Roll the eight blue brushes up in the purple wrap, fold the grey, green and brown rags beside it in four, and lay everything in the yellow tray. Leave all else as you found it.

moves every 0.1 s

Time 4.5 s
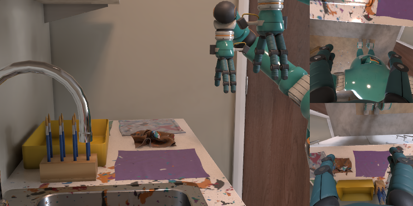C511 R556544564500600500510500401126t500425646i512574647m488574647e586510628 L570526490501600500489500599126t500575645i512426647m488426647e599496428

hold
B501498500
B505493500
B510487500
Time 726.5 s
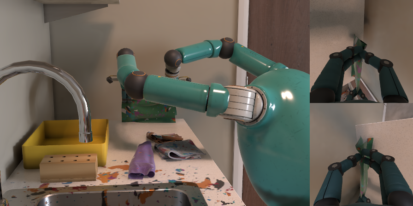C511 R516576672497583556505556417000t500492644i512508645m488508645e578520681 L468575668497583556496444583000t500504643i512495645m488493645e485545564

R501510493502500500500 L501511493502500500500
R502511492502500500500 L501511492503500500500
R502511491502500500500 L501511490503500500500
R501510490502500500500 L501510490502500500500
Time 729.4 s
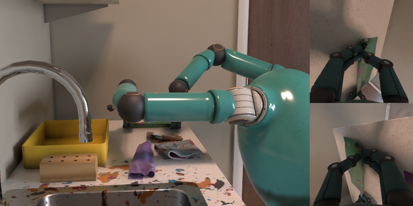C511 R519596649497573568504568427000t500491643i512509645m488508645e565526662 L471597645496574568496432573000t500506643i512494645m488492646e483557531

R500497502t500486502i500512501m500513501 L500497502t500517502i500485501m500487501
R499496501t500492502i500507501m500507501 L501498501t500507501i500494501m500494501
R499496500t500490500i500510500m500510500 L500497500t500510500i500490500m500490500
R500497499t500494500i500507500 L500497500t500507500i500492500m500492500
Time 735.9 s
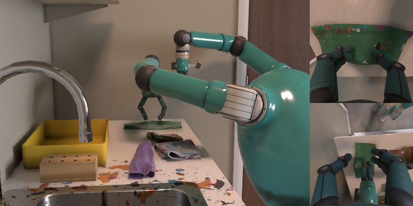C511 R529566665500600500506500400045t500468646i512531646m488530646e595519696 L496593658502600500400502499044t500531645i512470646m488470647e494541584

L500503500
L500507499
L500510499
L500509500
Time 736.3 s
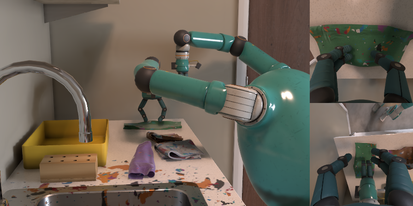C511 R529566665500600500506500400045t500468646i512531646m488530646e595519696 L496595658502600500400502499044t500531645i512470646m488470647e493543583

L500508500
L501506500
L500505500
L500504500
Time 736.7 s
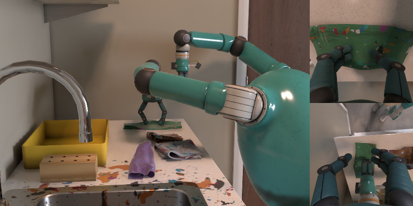C511 R529566665500600500506500400045t500468646i512531646m488530646e595519696 L497598658501600500400501499044t500531645i512470646m488470647e493544583

hold
hold
L500500500
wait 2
L500501500
L500502500
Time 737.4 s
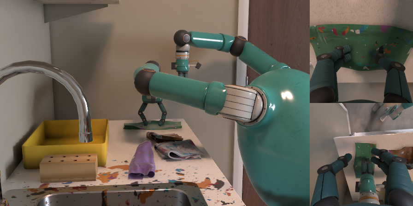C511 R529566665500600500506500400045t500468646i512531646m488530646e595519696 L497599658502600500400502499044t500531645i512470646m488470647e493544583

L500503500
L500503500
L500503500
L500504500
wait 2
L499503500t500495499i500503499m500503499
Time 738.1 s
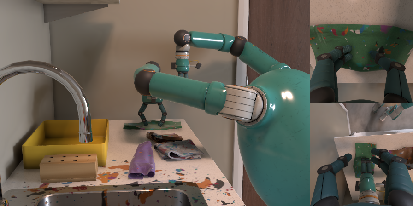C511 R529566665500600500506500400045t500468646i512531646m488530646e595519696 L497600658501600500400501499044t500531645i512470646m488470646e493545583

Lt500491498i500507499m500507499
L498503500t500486497i500510498m500511498
Lt500488497i500510498m500510498
L498502500t500491498i500509499m500509499
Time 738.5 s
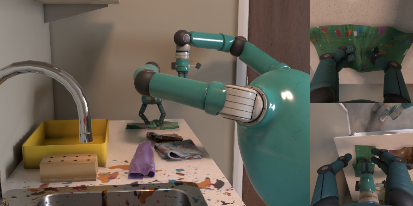C511 R529566665500600500506500400045t500468646i512531646m488530646e595519696 L496600658502600500400502499020t500517642i512480644m488481644e493545583

L498502500t500496500i500505500m500505500
L498502500t500500501i500502501m500502501
L497502500t500501502i500500501m500500501
L497503500t500503502i500498501m500498501
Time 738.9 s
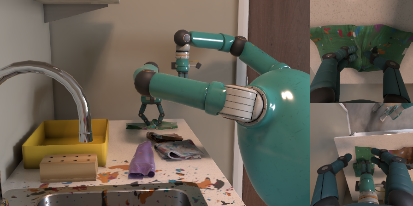C511 R529566665500600500506500400045t500468646i512531646m488530646e595519696 L495600658502600500400502499015t500515643i512483645m488483645e493545583

Lt500505502i500497501m500497501
L497504499t500507503i500497502m500496502
L497503499t500505502i500496502
L497504499t500505502i500499501m500498501
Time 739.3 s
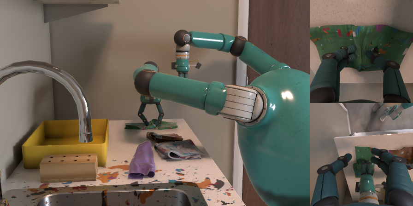C511 R529566665500600500506500400045t500468646i512531646m488530646e595519696 L495600658502600500400502499021t500518644i512480646m488481646e493545583

L497504500t500502501i500501501m500500501
L497504500t500497500i500502500m500503500
L497503499t500492497i500506498m500507498
L497503499t500488496i500510497m500510497
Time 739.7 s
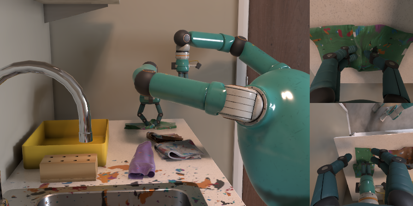C511 R529566665500600500506500400045t500468646i512531646m488530646e595519696 L494600658502600500400502499012t500513643i512484645m488485645e493545583

L497503500t500489496m500509497
Li500506499
L498502500t500495499i500505499m500505499
hold
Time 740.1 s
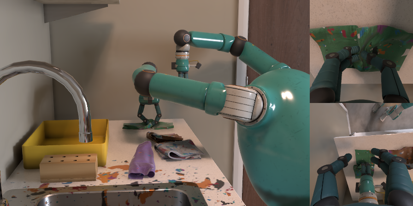C511 R529566665500600500506500400045t500468646i512531646m488530646e595519696 L493600658502600500400502499000t500507642i512489644m488490644e493545583

L497502500i500505499m500505499
L497503500t500495498m500506499
L497503500t500494498i500506499
hold
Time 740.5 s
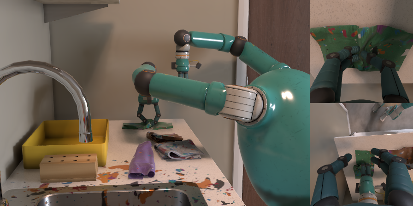C511 R529566665500600500506500400045t500468646i512531646m488530646e595519696 L492600658502600500400502499000t500507642i512490644m488490645e493545583

L497504499m500506498
L497504499t500493497i500506498m500507498
L497503499
L497503500i500507498
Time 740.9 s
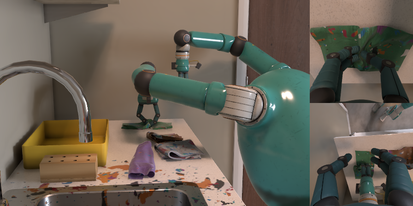C511 R529566665500600500506500400045t500468646i512531646m488530646e595519696 L492600658502600500400502499000t500507642i512490645m488490645e493545583

L497503500
hold
hold
Lt500492497
hold
Lm500508498
Lm500508497
hold
Li500508497
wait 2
L499501499i500507498
L499498499t500493497i500506498m500507498
L499494500
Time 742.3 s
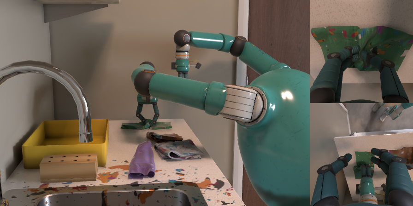C511 R529566665500600500506500400045t500468646i512531646m488530646e595519696 L491600657502600500400502499000t500507643i512490645m488491645e492545583

L499490500500500501500
L500488500
L500487499
L500487499t500494498
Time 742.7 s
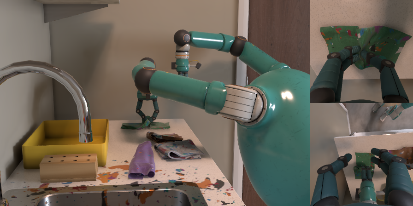C511 R529566665500600500506500400045t500468646i512531646m488530646e595519696 L491595657501600500400501499000t500507643i512490645m488491646e493543583

L500487500
L499485499500501500500
L498483497500501501500t500493497
L498481496500501502500i500506498
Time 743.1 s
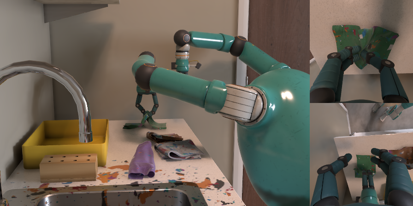C511 R529566665500600500506500400045t500468646i512531646m488530646e595519696 L490588657500600500400500500000t500507644i512491645m488492646e493539583

L498479496500502502500
L497479496
L497479496500502501500
L497480495500502502500
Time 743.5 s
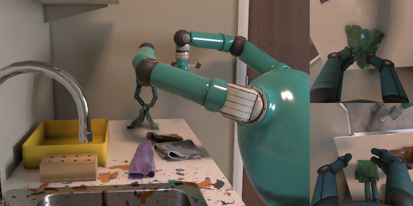C511 R529566665500600500506500400045t500468646i512531646m488530646e595519696 L489579655498600500400498502000t500507644i512491645m488492646e494535582

L496481494500503502500
L495484492500506502500
L494486490500509503500
L493487488500512504500
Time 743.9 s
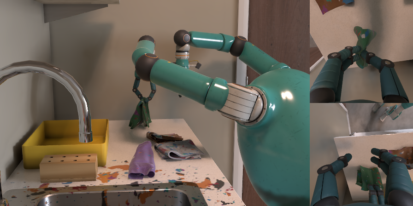C511 R529566665500600500506500400045t500468646i512531646m488530646e595519696 L487572651494600501401494511000t500507644i512491645m488492646e494531579

L492487487501514504500
L492488487501515504500
L493489488501515504500
L494491490500513503500
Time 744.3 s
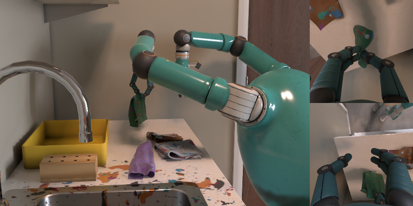C511 R529566665500600500506500400045t500468646i512531646m488530646e595519696 L484566646488599504406488533000t500507644i512491645m488492646e492529572

L494492492500510502500
L497496495
hold
L500500500500500500500
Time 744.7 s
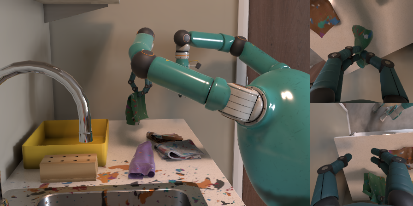C511 R529566665500600500506500400045t500468646i512531646m488530646e595519696 L482564643487599506410486541000t500507644i512491645m488492646e491528569

hold
hold
hold
hold
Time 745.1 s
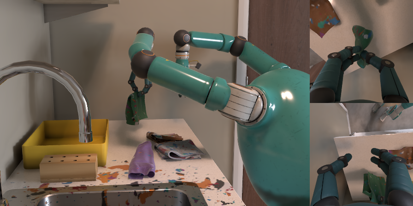C511 R529566665500600500506500400045t500468646i512531646m488530646e595519696 L482564643487599506410486541000t500507644i512491645m488492646e491528569

hold
hold
L499500500500501501500
L496496495501504502500
L493490490502507502500
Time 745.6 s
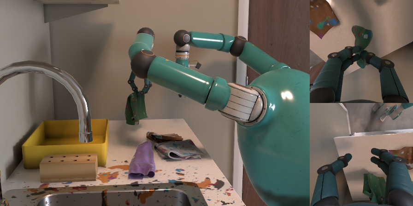C511 R529566665500600500506500400045t500468646i512531646m488530646e595519696 L481563643486599506411484543000t500507644i512491645m488492646e491528568

L489485485503511503500
L487483482504513504500
L485482480504515505500
L483481478504516506500
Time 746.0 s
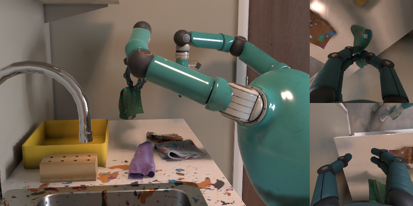C511 R529566665500600500506500400045t500468646i512531646m488530646e595519696 L476556635482597515422477558000t500507644i512491645m488492645e489526557

L482482477504516505500
L482483477504516505500
L481486478504516505500
L480488478505515504500
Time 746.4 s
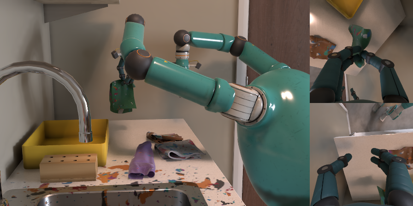C511 R529566665500600500506500400045t500468646i512531646m488530646e595519696 L468549626479594526441467573000t500507644i512491645m488492645e488527544

L478494478504514503500
L476498478504513502500
L473500477504513502500
L470501476504513502500
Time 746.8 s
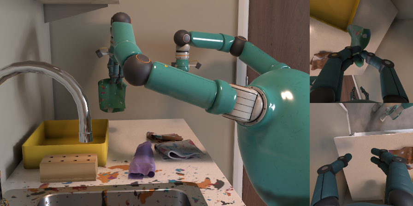C511 R529566665500600500506500400045t500468646i512531646m488530646e595519696 L457547616482592536458460581000t500507644i512491645m488492645e487530533

L469500475504513501500
L469500475504513501500e502503485
L469500476504512502500
L470500478504511502500
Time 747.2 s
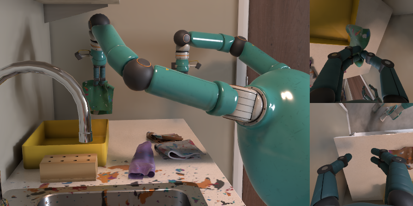C511 R529566665500600500506500400045t500468646i512531646m488530646e595519696 L444547605489589545475454585000t500507644i512491645m488492645e488532526

L473501480503511502500
L476501482503510502500
L479500484503508501500
L483501487502506501500
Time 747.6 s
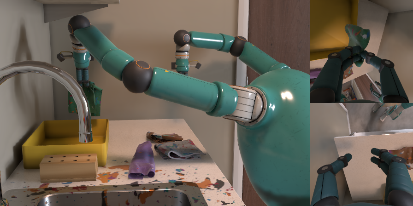C511 R529566665500600500506500400045t500468646i512531646m488530646e595519696 L433547597494586551489449585000t500507644i512491645m488492645e487533527

L490506494501504501500
L496511499
L499516501
L499520501501499500500
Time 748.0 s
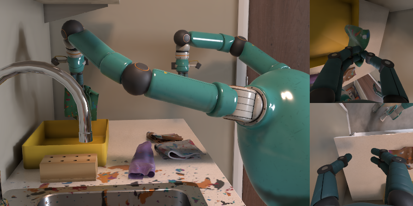C511 R529566665500600500506500400045t500468646i512531646m488530646e595519696 L430551596495585552492448585000t500507644i512491645m488492645e487535526

L499522501
L499522501
L499522501
L499521501
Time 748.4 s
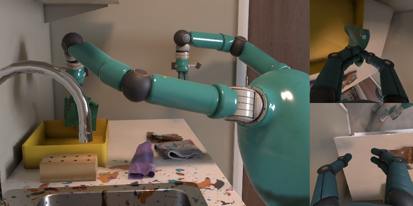C511 R529566665500600500506500400045t500468646i512531646m488530646e595519696 L430561596495585552492447585000t500507644i512491645m488492645e487540522

L500517501
L500513501501500500500
L500507501
hold
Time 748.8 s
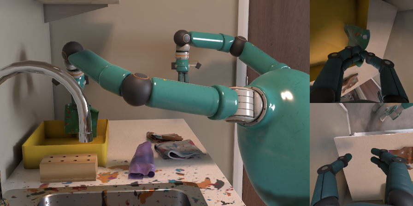C511 R529566665500600500506500400045t500468646i512531646m488530646e595519696 L430567597495585553492447584000t500507644i512491645m488492645e487542520

hold
hold
hold
hold
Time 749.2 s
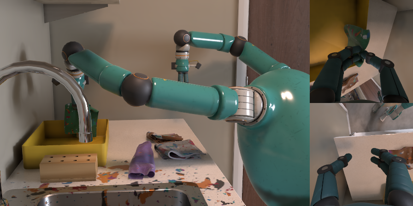C511 R529566665500600500506500400045t500468646i512531646m488530646e595519696 L430567597495585553492447584000t500507644i512491645m488492645e487542520

hold
hold
hold
hold
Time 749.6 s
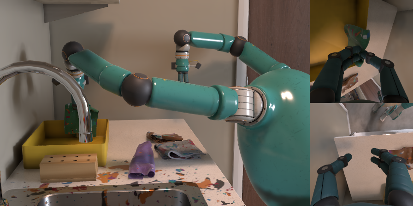C511 R529566665500600500506500400045t500468646i512531646m488530646e595519696 L430567597495585553492447584000t500507644i512491645m488492645e487542520

hold
hold
L500504499
L500507498501500500500
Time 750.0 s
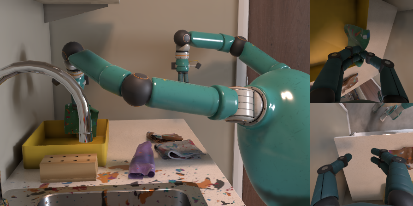C511 R529566665500600500506500400045t500468646i512531646m488530646e595519696 L430568596495585553492447584000t500507644i512491645m488492645e487542520

L501510497
L501511496502500500500
L501512496
L501512496502500500500
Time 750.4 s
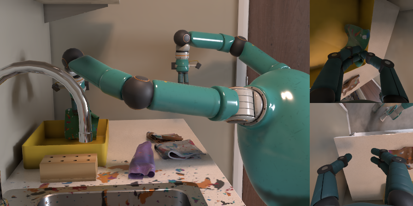C511 R529566665500600500506500400045t500468646i512531646m488530646e595519696 L430572595495583555492445583000t500507644i512491645m488492645e488544516

L501511496
L502510495502501500500
L502510493
L503510493502500501500
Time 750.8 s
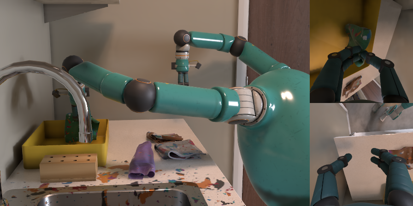C511 R529566665500600500506500400045t500468646i512531646m488530646e595519696 L431577593495582557492443581000t500507644i512491645m488492645e490545512

L503510493
L503510493502500500500
L502510493
L502510493502500500500
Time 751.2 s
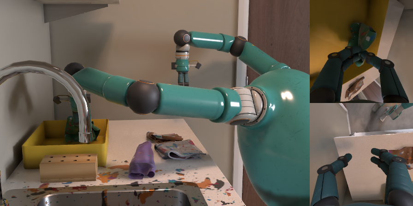C511 R529566665500600500506500400045t500468646i512531646m488530646e595519696 L432581590494580559492440580000t500507644i512491645m488492645e492545507

L502510492502500500500
L503510491502500500500
L503510491502500500500
L502510490502500500500
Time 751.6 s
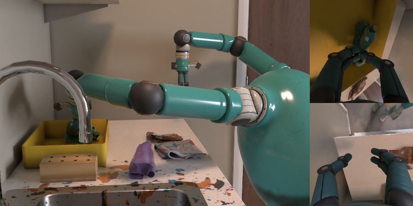C511 R529566665500600500506500400045t500468646i512531646m488530646e595519696 L434586586494578562492438578000t500507644i512491645m488492645e494545503

L502510490502500500500
L502510490502500501500
L502510491503500501500
L502509491
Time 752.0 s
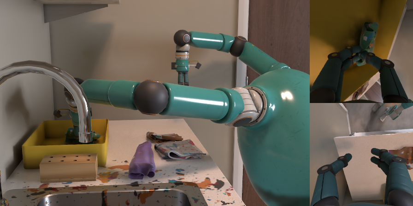C511 R529566665500600500506500400045t500468646i512531646m488530646e595519696 L434590582493576565493435576000t500507644i512491645m488492645e497544499

L502508491502500500500
L501507491
L501506492501500500500
L501506492501500500500
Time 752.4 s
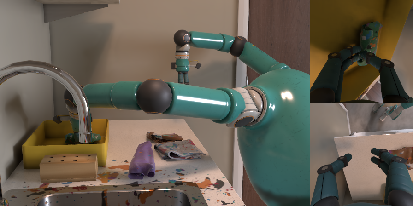C511 R529566665500600500506500400045t500468646i512531646m488530646e595519696 L435593578493574567493433574000t500507644i512491645m488492645e499543496

L501506492501500500500
L501506493
L501505494501500500500
L500504495
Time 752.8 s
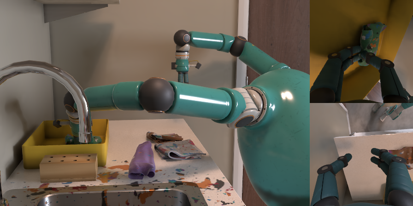C511 R529566665500600500506500400045t500468646i512531646m488530646e595519696 L436596575493573568493432573000t500507644i512491645m488492645e501542495

hold
L500500499
hold
hold
L500499501
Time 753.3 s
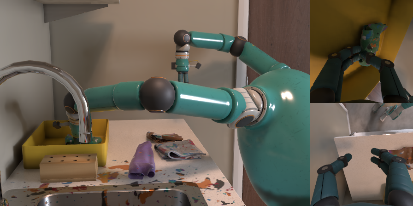C511 R529566665500600500506500400045t500468646i512531646m488530646e595519696 L436596574493573568493432573000t500507644i512491645m488492645e501541494

L500498503t500497499i500503499m500503499
L500498504t500506501i500496501m500496501
L500497503t500508502i500494501m500494501
L500497502t500515502i500488501m500487501
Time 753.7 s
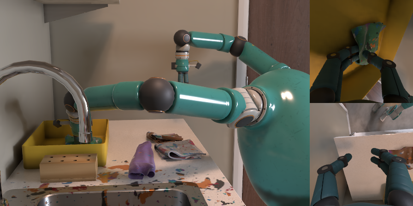C511 R529566665500600500506500400045t500468646i512531646m488530646e595519696 L435595576493573568493432573008t500513645i512487646m488488646e501542495

L500497500t500506501i500495501m500495501
L500497500t500510500i500490500m500490500
L500497499t500507500m500492500
L500498496
